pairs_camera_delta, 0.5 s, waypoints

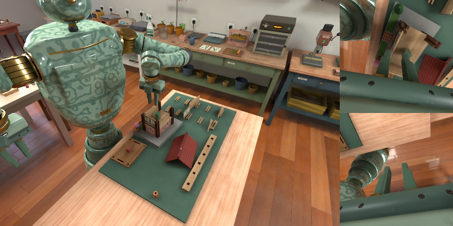R -419 127 521, -1 76 65, -50 55 -66, 24. L -82 -55 911, -1 77 64, 91 27 -31, 24. Base. Camera 710, 1 -77 -64

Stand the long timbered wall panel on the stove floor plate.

R: position x=+0 y=+0 z=+0 | L: position x=+57 y=-25 z=+36 rotation rx=+0.6 ry=-29.2 rz=-24.8 | base forward=+0 left=+0 turn_left=+0.0
